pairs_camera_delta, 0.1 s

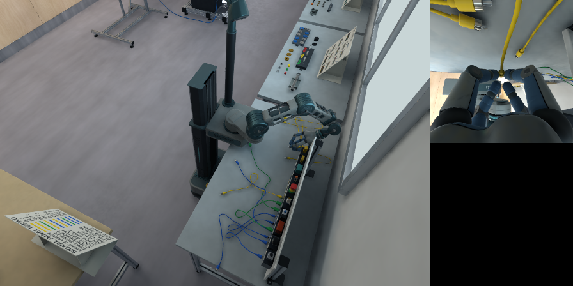R 487 15 1600, -76 38 53, -46 25 -85, 17, tips 0 -19 157, 20 0 157, 0 17 155, -15 0 155. Base. Camera 1385, -1 -59 -81

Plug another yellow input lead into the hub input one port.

position x=+6 y=-15 z=-14 rotation rx=+0.1 ry=-2.6 rz=-6.1 grip=-4 thumb thumb_x=+0 thumb_y=+4 thumb_z=-1 index index_x=-5 index_y=+0 index_z=-2 middle middle_x=+0 middle_y=-1 middle_z=+0 ring ring_x=-1 ring_y=+0 ring_z=+0 | base forward=+0 left=+0 turn_left=+0.0
